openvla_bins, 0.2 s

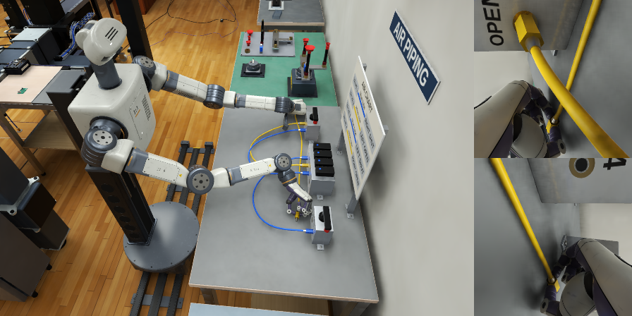R 236 230 1199, -18 98 7, 97 19 -15, 4, tips 18 30 107, 19 56 108, 7 43 73, -10 40 64, -21 39 58. L 306 -239 1631, -4 -3 100, -100 3 -4, 4, tips 18 -31 106, 19 -57 107, 6 -43 72, -10 -40 64, -21 -39 58. Base. Camera 1895, -4 -68 -73

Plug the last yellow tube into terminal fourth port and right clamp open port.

128 127 126 128 128 128 0 128 131 127 129 124 127 128 128 127 128 128 127 128 129 127 128 127 126 128 128 128 0 128 126 127 128 131 126 128 128 126 128 128 127 129 128 127 128 128 128
